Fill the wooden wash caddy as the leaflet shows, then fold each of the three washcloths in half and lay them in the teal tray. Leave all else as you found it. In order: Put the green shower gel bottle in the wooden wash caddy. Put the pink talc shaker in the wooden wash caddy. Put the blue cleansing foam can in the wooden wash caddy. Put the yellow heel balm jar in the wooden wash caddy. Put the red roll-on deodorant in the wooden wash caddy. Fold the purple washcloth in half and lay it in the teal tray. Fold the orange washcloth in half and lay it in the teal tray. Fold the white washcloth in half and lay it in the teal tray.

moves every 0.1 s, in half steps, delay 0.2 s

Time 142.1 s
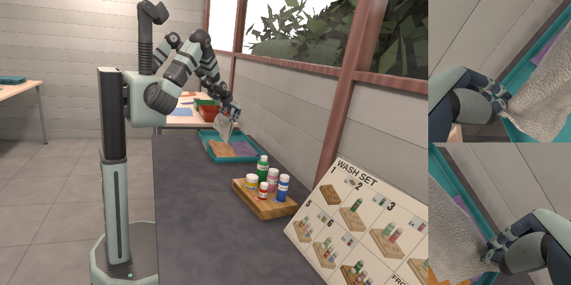C520 R532594603500600500591500541000t515528605i518542605m503541604r489538602e484497549 L516597651499600499403499475000t513453599i520446607m501451605r490457602e441500643

hold
hold
hold
hold
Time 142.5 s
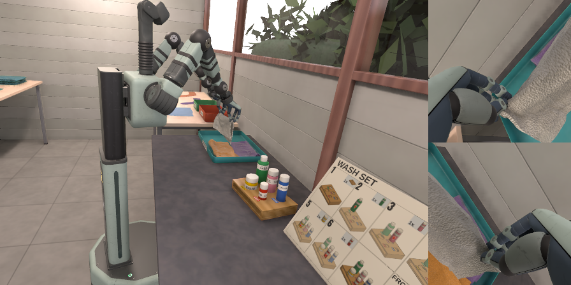C520 R532594603500600500591500541000t515528605i518542605m503541604r489538602e484497549 L516597651499600500403499475000t513453599i520446607m501451605r490457602e441500643

hold
hold
hold
hold
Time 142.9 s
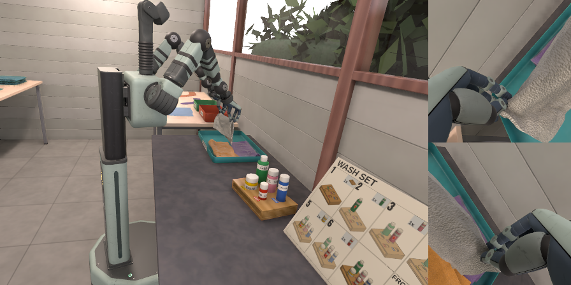C520 R533594603500600500591500541000t515528605i518542605m503541604r489538602e484497549 L516597651499600499403499475000t513453599i520446607m501451605r490457602e441500643

hold
hold
hold
hold
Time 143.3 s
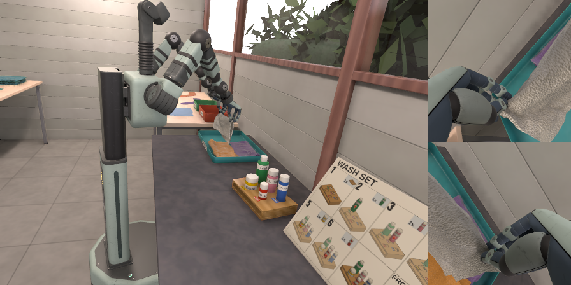C520 R533594603500600500591501541000t515528604i518542605m503541604r489538602e484497549 L516597651499600499403499475000t513453599i520446607m501451605r490457602e441500643

hold
hold
hold
hold
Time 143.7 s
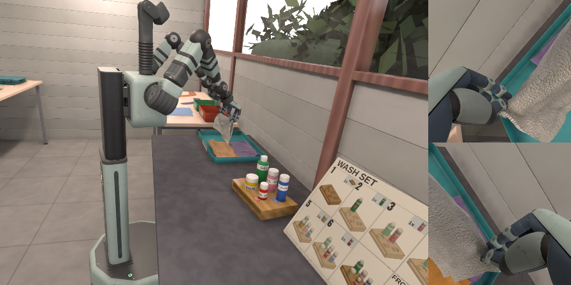C520 R533594603500600500591501541000t515528604i518542605m503541604r489538602e484497549 L516597651499600499403499475000t513453599i520446607m501451605r490457602e441500643

hold
hold
hold
hold
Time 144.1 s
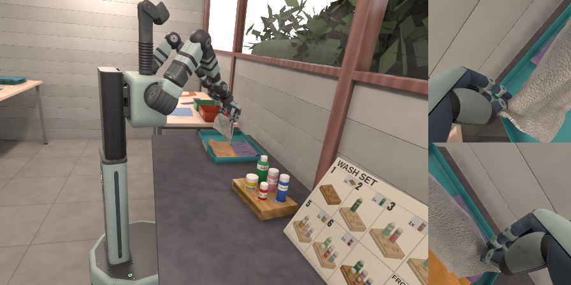C520 R533594603500600500591500541000t515528604i518542605m503541604r489538602e484497549 L516597651499600499403499475000t513453599i520446607m501451605r490457602e441500643

Re513504491
Re538510476
R498500500e556520465
Re560528464
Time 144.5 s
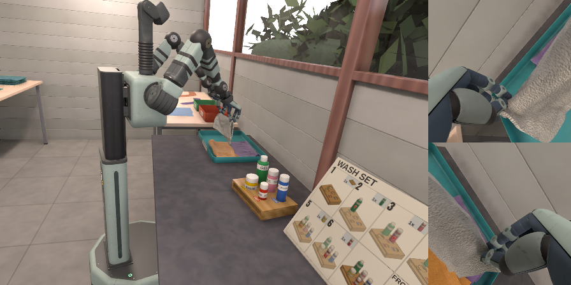C520 R532594603500600500591501541000t515528604i518542605m503541604r489538602e485498548 L516597651499600499403499475000t513453599i520446607m501451605r490457602e441500643

Re559532466
R498500500e558538471
Re556542473
R498500500e552546476
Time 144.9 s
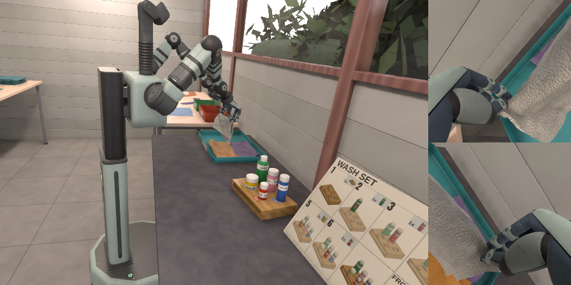C520 R533594603499600500591501540000t515528604i518542605m503541604r489538602e497503541 L516597651499600499403499475000t513453599i520446607m501451605r490457602e441500643

Re547550481
R485508507e529538501 L487508509500502500500
R467516519502504500500e504518530 L472516522500504500500
R441526534502506498500e485508560 L453526540500508498500
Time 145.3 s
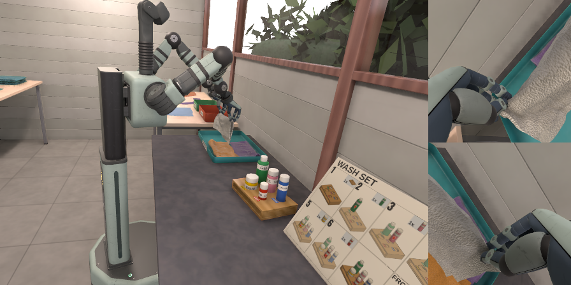C520 R533594603499600499592501540000t515528604i518542605m503541604r489538602e509513536 L516597651499600499403499475000t513453599i520446607m501451605r490457602e441500643

R423536545500508498500 L435536555500510498500
R420546550500510500500e457510596 L436548559500510498500
R428552548500512500500 L449556554500510500500
R468554535500508500500 L485558539
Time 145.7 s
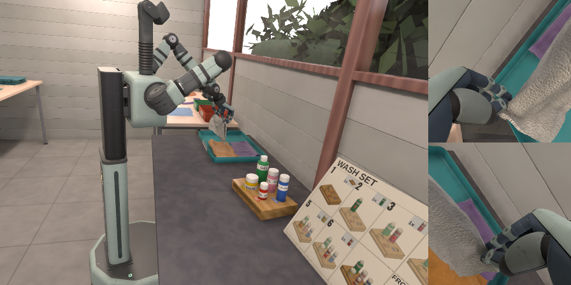C520 R522599610500600500593500537000t515528604i518542605m503541604r489538602e506516547 L507602659500600500402500480000t513453599i520446607m501451605r490457602e436501651

R514558520 L526554521
R551552513 L555546512502500500500
R566538514 L569534509
R568530516 L567530512
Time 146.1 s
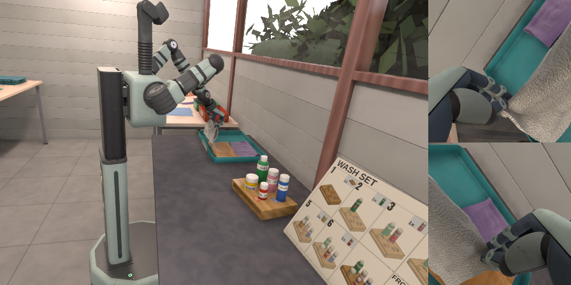C520 R514611618500600500595500531000t515528604i518542605m503541604r489538602e501522562 L503614668500600499401499484000t513453599i520446607m501451605r490457602e437510661

R562530515 L561530513
R560534513 L558534513
R558538513 L555538512
R555540512 L553540510
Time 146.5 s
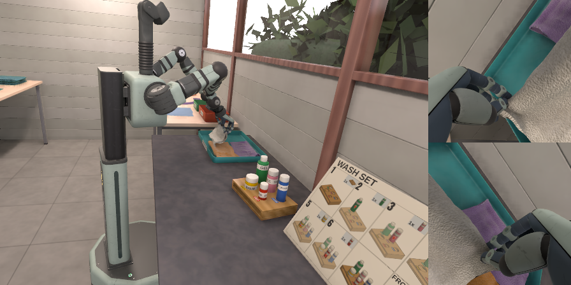C520 R531620622500600499595500531000t515528604i518542605m503541604r489538602e506531562 L519622672500600500401500484000t513453599i520446607m501451605r490457602e451522660

R553540512 L553540510
R553540512502500500500 L553538512
R553540512 L553540512
R547534509 L544534508
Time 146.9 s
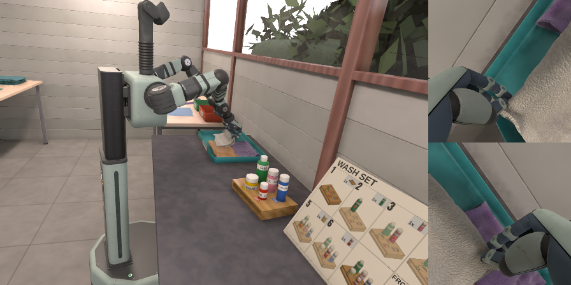C520 R542627624500600499595500531000t515528604i518542605m503541604r489538602e507538564 L530630674500600500401500485000t513453599i520446607m501451605r490457602e457531659

R534526508 L532526506
R517514505 L517514503
R504504501 L504504501
hold
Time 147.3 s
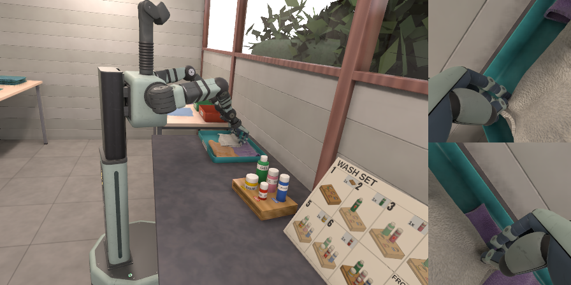C520 R552635627500600500595500531000t515528604i518542605m502541605r489538602e507548567 L540638677500600500401500485000t513453599i520446607m501451605r490457602e463545657

hold
hold
hold
hold
R499502496
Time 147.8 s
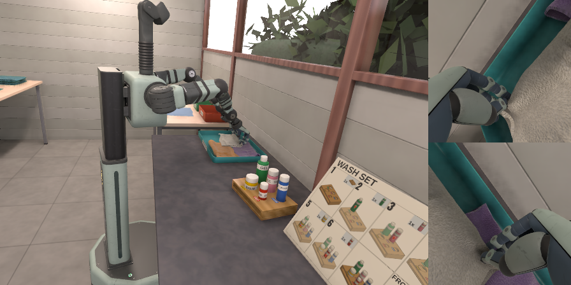C520 R553635627500600500595500531000t515528604i518542605m502541605r489538602e507548567 L541637677500600501401500485000t513453599i520446607m501451605r490457602e463545657

hold
L500502498
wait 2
R498500498t504540476i496475485m502490494r500501500 L498500498t505477483i496528486m503511494r500499500
R498498498t501523491i499492496m501504500r498513503 L498498498t501495497i497513495m502499499r499488502
Rt498489501i500520502m500526502r498528503 Lt499529506i498488500m502483501r499475502
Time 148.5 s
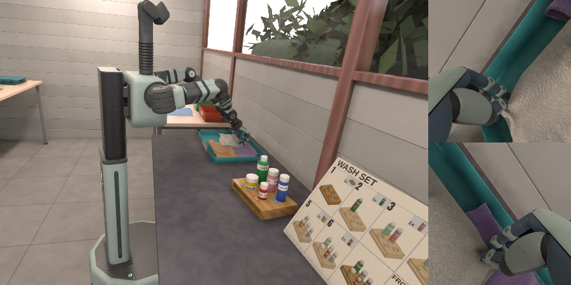C520 R553635627500600500595500531000t515528604i518542605m502541605r489538602e508548566 L541638677500600501401500485000t513453599i520446607m501451605r490457602e464545657

R500494498t498470500i500536500m500535500r499536500 L500494498t499547506i498475499m501473501r500467500
R500480498t498464499i499534499m501529499r501525498 L500480498t499549503i498474498m502475500
R498464498t499477499i499522498m501517499r502512498 L498462498t500528499i499484498m501483499r501486498
R492450491t500492499r502508498 L490448502t500510498
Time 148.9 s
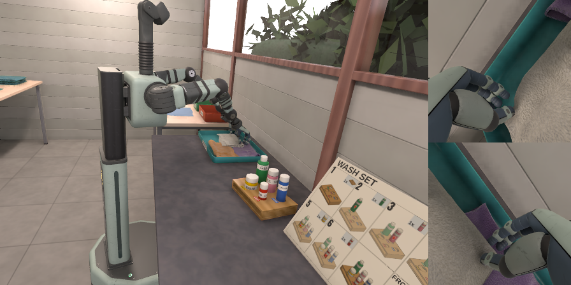C520 R553635627500600500595500531029t513520605i519559607m503564607r487564605e508547566 L541637677500600501401500485027t513475605i518435607m502436607r489433604e463545657

R488440482i500502500m500503500e509454472 L480440502i500499500m500497499
R480436461 L458436504
R469438443 L436436508
R460438430 L423438511
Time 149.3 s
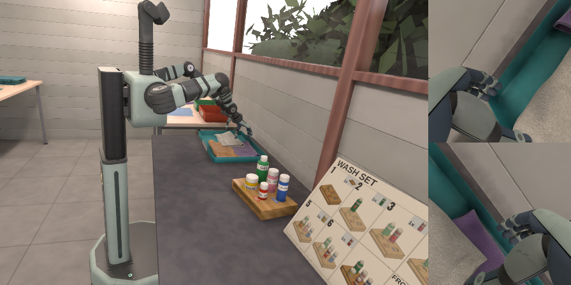C520 R552624625500600500595500531071t513498605i518581606m503580606r490580602e508539563 L539627677500600500401500484070t513502604i517419605m503419605r489420602e460535657

R457440425 L414440510
R457442423 L412440511
R457444423 L415442512
R460448428498500500500 L423446511e423452511
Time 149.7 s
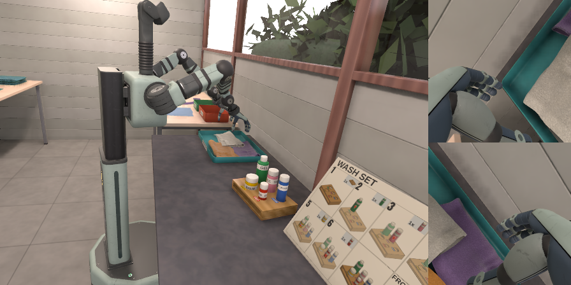C520 R544611612500600501595500531070t513498605i518580606m503581605r490581602e511524549 L523613679500600501401500484070t513502604i517419605m503419605r490419602e448518660

R463452436 L429452510e426460506
R473466452 L447466508
R481478467 L464478505
R493492483 L484490501
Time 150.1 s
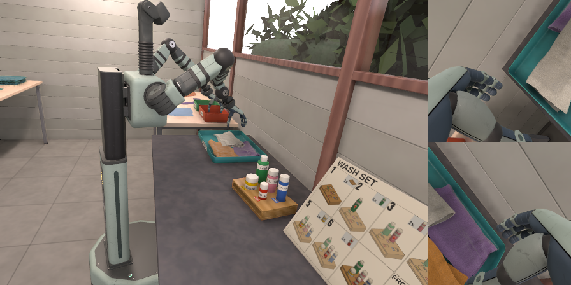C520 R536599596500600500595500531070t513498605i518580606m503581605r490581602e508513534 L506601682500600500401500484070t513502604i517419605m503419605r490419602e431507662

hold
hold
hold
R498500498
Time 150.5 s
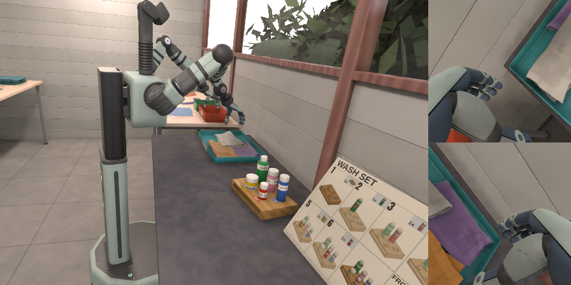C520 R533596592500600500595500531070t513498605i518580606m503581605r490581602e507510530 L502598683500600500401500484070t513502604i517419605m503419605r490419602e426504662

L498500498
hold
hold
hold
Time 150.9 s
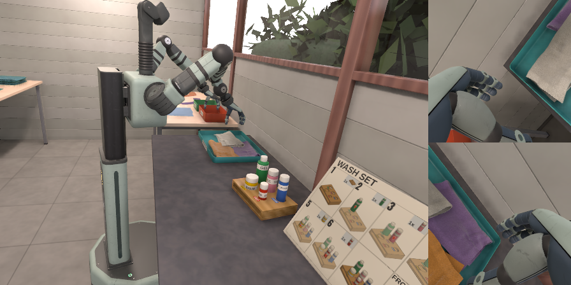C520 R533595592500600500595500531070t513498605i518580606m503581605r490581602e507510530 L502598683500600500401500484070t513502604i517419605m503419605r490419602e426504661

hold
hold
hold
hold
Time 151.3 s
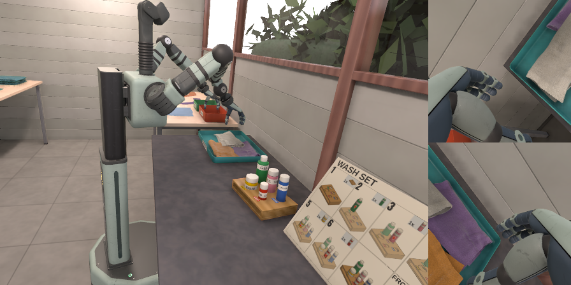C520 R533595592500600500595500531070t513498605i518580606m503581605r490581602e507510530 L502598683500600500401500484070t513502604i517419605m503419605r490419602e426504661

done
